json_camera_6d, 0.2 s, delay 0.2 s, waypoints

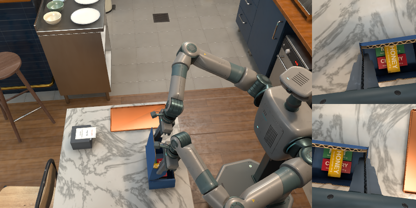R -2 179 1530, -35 64 69, -9 -75 66, 2. L 16 324 1403, -34 64 69, -9 -75 66, 2. Base. Camera 1439, -1 -66 -75
{"right": {"position": [-0.002, 0.179, 1.530], "rotation": [-0.935, -0.168, -0.313, -0.086, -0.750, 0.656], "gripper": 0.002}, "left": {"position": [0.016, 0.324, 1.403], "rotation": [-0.936, -0.159, -0.315, -0.094, -0.749, 0.656], "gripper": 0.002}, "base": [0.000, 0.000, 0.000]}

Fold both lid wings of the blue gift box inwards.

{"right": {"position": [0.023, 0.192, 1.545], "rotation": [-0.774, -0.390, -0.499, -0.058, -0.741, 0.669], "gripper": 0.000}, "left": {"position": [0.042, 0.336, 1.425], "rotation": [-0.766, -0.343, -0.543, -0.119, -0.755, 0.645], "gripper": 0.000}, "base": [0.000, 0.000, -0.001]}
